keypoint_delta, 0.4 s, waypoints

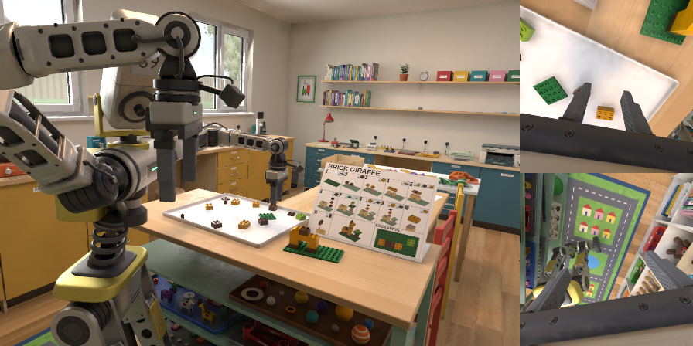R -118 131 517, 0 100 0, -5 0 -100, 110. L 78 382 1289, 1 100 0, -43 1 -91, 45. Base. Camera 514, 1 21 98, 100 -4 0

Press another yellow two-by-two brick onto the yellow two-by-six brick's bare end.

R500500500 L434523625497499495499500504 B500500500
